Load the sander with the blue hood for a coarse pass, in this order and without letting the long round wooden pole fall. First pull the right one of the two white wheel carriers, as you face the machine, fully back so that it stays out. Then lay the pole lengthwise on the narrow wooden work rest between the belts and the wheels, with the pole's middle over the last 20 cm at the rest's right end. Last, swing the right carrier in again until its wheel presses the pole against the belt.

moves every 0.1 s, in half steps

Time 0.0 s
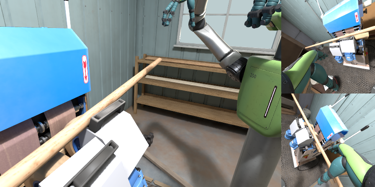C521 R542495428501600500403501474096t515488623i521606624m504606625r487607622l472604602e583490507 L569495336500600500597501526096t515512623i521394624m504394625r487393622l472396602e653484293

Lr500501500
R490508494498502502500t500506501i500494501m500494500r500494500l500496502 L486506500500504502500t500494501i500506501m500506500r500506500l500504502
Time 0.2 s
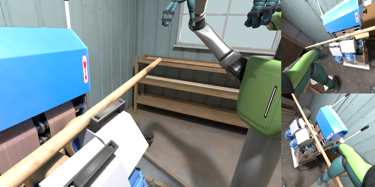C521 R542495428501600500403501474096t515488623i521605624m504606625r487607622l472604602e583490507 L569495336499600500597501526096t515512623i521395624m504394625r487394622l472396602e653484293

R472522482494504502500t500511501i500489501m500488500r500488500l500491504 L462516500500508504500t500489501i500511501m500512500r500512500l500509504
R452540470490506504500t500508501i500488501m500488500r500488500 L436526500500514506500t500489501i500512501m500512500r500512500
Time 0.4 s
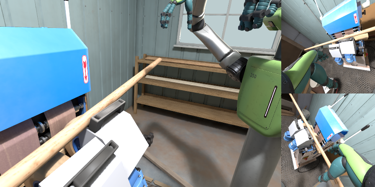C521 R538498426500600497403499476087t515496624i521597626m504598625r488598622l472598605e582491507 L564497336498600500598502522086t515504624i521403626m504402625r487402622l472402605e651484293

R440552462488508506500t500506500i500495500m500495500r500495500 L418534501502520508500t500488500i500512500m500512500r500512500
R434556458486508508500r500496500l501497502 L408538501502522512500t500488500i500511500m500512500r500512500l501505503
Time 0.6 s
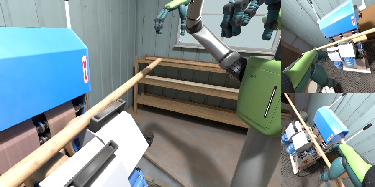C521 R531504421497600493402495479081t515498624i521594626m504595625r488595622l472596606e578494506 L554501337495600500599505514073t515497624i521410626m504409625r488409622l472404606e646485292

R430558457486508508500t500508501i500497500m500499500 L404540499502522512500t500488500i500511500m500512500r500512500l501509503
R430560457484510508500t500503500i500498500m500497500r500498500 L404540501500522512500t500496500i500501500m500501500r500506500l501510503
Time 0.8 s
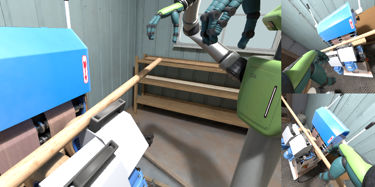C521 R523510416494599488402492482076t515502625i521592626m504594625r488593622l473594607e575497504 L544505337491600501599509505058t515490624i521417626m504417625r488417622l473410609e641486291

R430560455484510508500t500507500i500497500m500498500e472524482 L402540501500522512500t500487500i500506500m500503500r500505500l500510501
R430560455484510510500t500513500i500494501m500496500 L402540501502524514500t500497500i500504500m500504500l500505500
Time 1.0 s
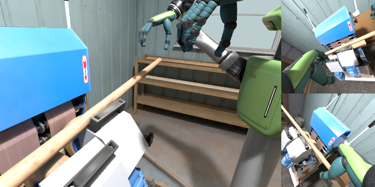C521 R515517411490598482402488487072t515505625i521591626m504593625r488593622l473594608e571500502 L533509337487599502599513497054t515486625i521418626m504416625r488418622l473417609e634488291

R430558455484510510500t500498500i500501500m500499500 L404540499502524512500t500497500i500504500m500505500l500503500
R428560455484510508500i500502500 L402540499502522512500t500497500i500502500m500502500
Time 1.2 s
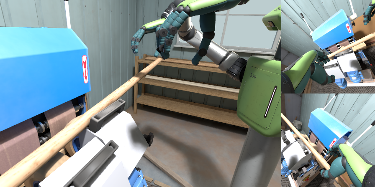C521 R508523406486596477402484491068t515508625i521590626m504591625r488593622l473594608e568503499 L522513337484599504598517488050t515485624i521420626m504420625r488420622l473418609e628490291

R430560457484510508500 L402540501502522512500t500501500m500501500
R430558457484510508500 L404540501502522514500
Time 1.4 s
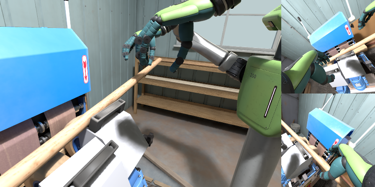C521 R500530401483595472402481496074t515502625i521592626m504592625r488593622l473594608e564506496 L512518337480598507596521480049t515484625i521421626m504420625r488420622l473418609e621493292

R430560457484510508500 L404540501502522514500
R434556458486510508500 L408538501502522512500
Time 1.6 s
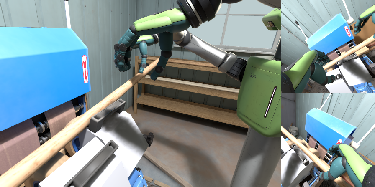C521 R492536396479592468402478500075t515502625i521592626m504592625r488593622l473594608e561510492 L501522338476597509593525472050t515486624i521421626m504420625r488420622l473418609e613497293

R440550464488508508500 L416534499500520510500i500499500
R450542470490508508500 L430528499500516510500
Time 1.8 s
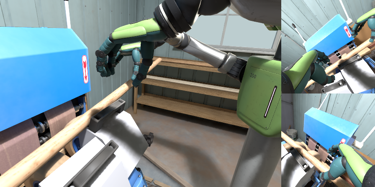C521 R487540393477591466403476503075t515502625i521592626m504592625r488593622l473594608e558514487 L494525338475596510590527467050t515486624i521421626m504420625r488420622l473418609e606501294

R462534476490506506500 L446522500502512508500
R476522482 L466514500500508506500
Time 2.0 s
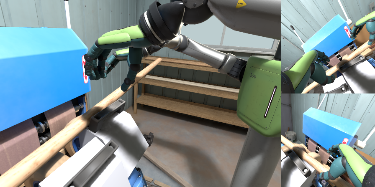C521 R482545390474589463404474507075t515502625i521592626m504592625r488593622l473594608e556517485 L487528338472595513587530462050t515486624i521420626m504420625r488420622l473418609e601505296

R490510494498502502500 L484506500
hold
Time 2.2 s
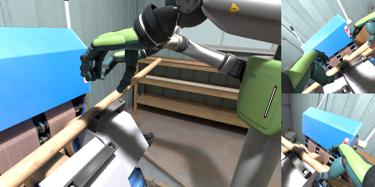C521 R481545389473589462404474507075t515502625i521592626m504592625r488593622l473594608e555518484 L486528338472595512587531461050t515486624i521420626m504420625r488420622l473418609e599506296

hold
R498502500
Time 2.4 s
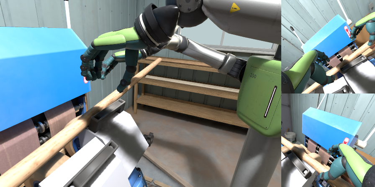C521 R481545389473589462404474507075t515502625i521592626m504592625r488593622l473594608e556517484 L486528338471595512587531461050t515486624i521420626m504420625r488420622l473418609e599506296

R498522498
R498546498
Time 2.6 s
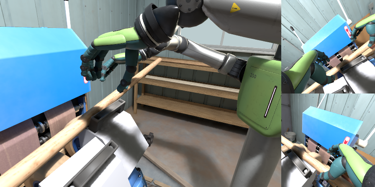C521 R481548389473589462404474507075t515502625i521592626m504592625r488593622l473594608e555518484 L486528338471595512587531461050t515486624i521420626m504420625r488420622l473418609e599506296

R496564500
R498572500e492526504
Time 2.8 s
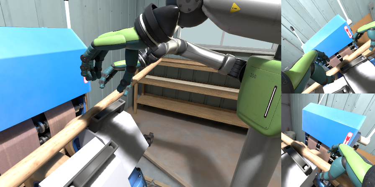C521 R481556389473589462404474507075t515502625i521592626m504592625r488593622l473594608e554521484 L486528338471595512587531461050t515486624i521420626m504420625r488420622l473418609e599506296

R500570498
R500560500
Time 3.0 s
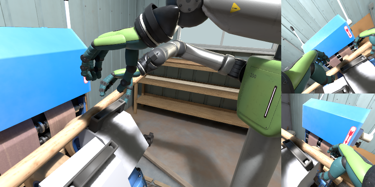C521 R481563389473589462404474507075t515502625i521592626m504592625r488593622l473594608e554524484 L486528338471595512587531461050t515486624i521420626m504420625r488420622l473418609e599506296

R500546500
R500534500
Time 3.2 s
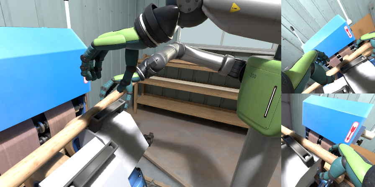C521 R481567389473589462404474507075t515502625i521592626m504592625r488593622l473594608e553527484 L486528338471595512587531461050t515486624i521420626m504420625r488420622l473418609e599506296

R500518500
hold
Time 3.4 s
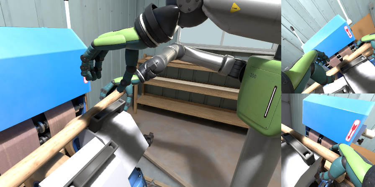C521 R481569389473589462404474507075t515502625i521592626m504592625r488593622l473594608e553528484 L486528338471595512587531461050t515486624i521420626m504420625r488420622l473418609e599506296

hold
Rt501506500i500495500m500493500r500494500l498499500
Rt503521500i500487501m500491501r499488500l496495502
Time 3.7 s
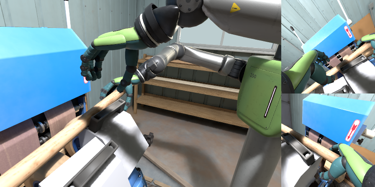C521 R481569389473589462404474507069t515505625i521589626m504588625r488589622l472592608e553528484 L486528338471595512587531461050t515486624i521420626m504420625r488420622l473418609e599506296

Rt502521502i503494502m498494503r496492502l498488503
Rt503526498i503487500m500488498r497488499l498488503
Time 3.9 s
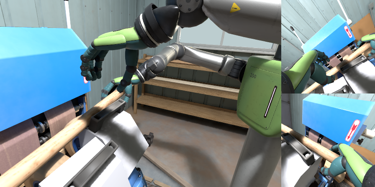C521 R481569389473589463404474507048t517520626i523583627m503584627r485583623l470585610e553528484 L486528338471595512587531461050t515486624i521420626m504420625r488420622l473418609e599506296

Rt503525496i502487499m501488498r499488498l499488502
Rt503526494i501487499m501488498r501488498l499488501
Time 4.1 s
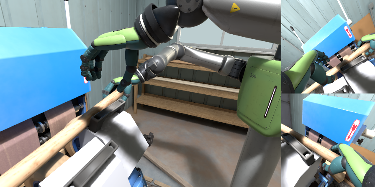C521 R481569389473589462404474507022t519536623i524573626m504574625r485574621l469578611e553528484 L486528338471595512587531461050t515486624i521420626m504420625r488420622l473418609e599506296

Rt503522494i499488498m501488497r502488497l500488501
Rt502517494i499488497m500488496r502489497l502489500
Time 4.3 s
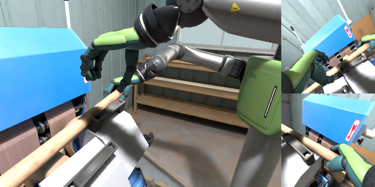C521 R481569389473589462404474507004t521548620i523566625m505568623r486567619l469570612e553528484 L486528338471595512587531461050t515486624i521420626m504420625r488420622l473418609e599506296

Rt502516493i499488497m500489496r502489496l503490499
Rt502521489i499488496m500489495r501489496l504490499
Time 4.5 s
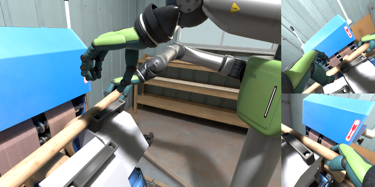C521 R481569389473589463404474507000t521551619i523563624m504561621r487560617l471564611e553528484 L486528338471595512587531461050t515486624i521420626m504420625r488420622l473418609e599506296

Rt501521489i499488496m500490495r501490495l504490498
R498498500498502500500t500521488m501490494r501490495l504490497
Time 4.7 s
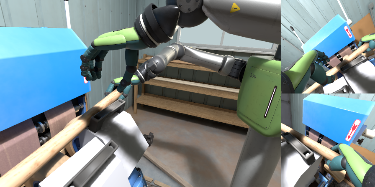C521 R481569389473589463404474507000t520552619i524562624m504554617r488554614l473557610e553528484 L486528338471595512587531461050t515486624i521420626m504420625r488420622l473418609e599506296

Rt500521487m500490493r501490494l504490497
Rt500522486i498489496m500491493r501491494l504491496
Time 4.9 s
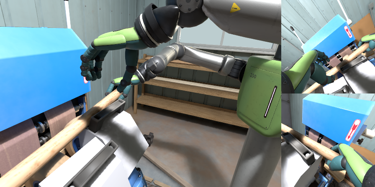C521 R481569389473589463404474507000t519552619i524562624m504548613r488547610l475551608e553528484 L486528338471595512587531461050t515486624i521420626m504420625r488420622l473418609e599506296

Rt500523485m500491492r502491493l504491496
hold
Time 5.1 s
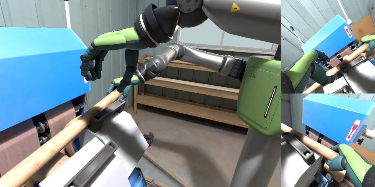C521 R481569389473589463404474507000t519553619i523562624m505543609r489542606l476545605e553528484 L486528338471595512587531461050t515486624i521420626m504420625r488420622l473418609e599506296

hold
Rm500493492r502493492l505492494
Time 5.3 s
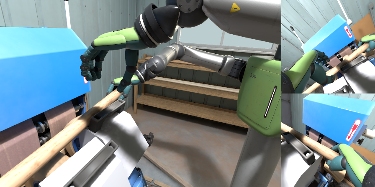C521 R481570389474589464404474507000t519553619i523562624m505541607r490540605l477543604e553528484 L486528338471595512587531461050t515486624i521420626m504420625r488420622l473418609e599506296

Rm500493492r503493492
Rm500493491r502493492l504494496
